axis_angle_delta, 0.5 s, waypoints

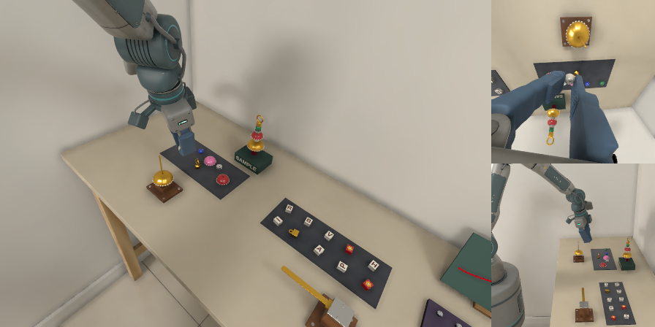R 542 141 132, 26 4 -96, 44 88 16, 15. Camera 192 -191 503, 67 32 -66, 51 -86 10

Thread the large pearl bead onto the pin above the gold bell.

position: -3.9 3.2 0.7; rotation: 0.88 0.47 0.01 0.7; gripper: 1.1
